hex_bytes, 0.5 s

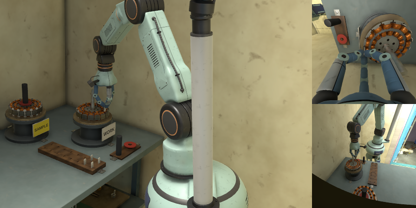R -164 629 1563, 4 100 0, -47 2 88, 1, tips 0 -7 146, 6 5 145, -10 6 146. Base. Camera 806, 3 37 93, 100 -7 0

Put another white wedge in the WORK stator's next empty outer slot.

80C80C8B2800800800FF6800800800800800800800800800800800800
